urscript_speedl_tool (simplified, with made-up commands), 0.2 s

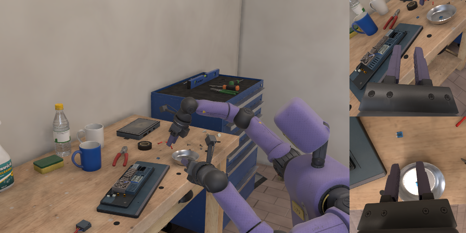R -8 556 1322, -36 91 21, 51 0 86, 24. L 46 500 1022, -38 13 92, 85 45 29, 19. Camera 1518, 0 32 95, 100 -1 0

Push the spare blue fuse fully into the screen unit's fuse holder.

right: speedl(in_tool([0.095, -0.044, 0.171, 0.00, 0.03, 0.00]), a=5)
right: rq_move(165)
left: speedl(in_tool([-0.002, -0.001, 0.000, 0.00, 0.00, 0.00]), a=5)
left: rq_move(184)
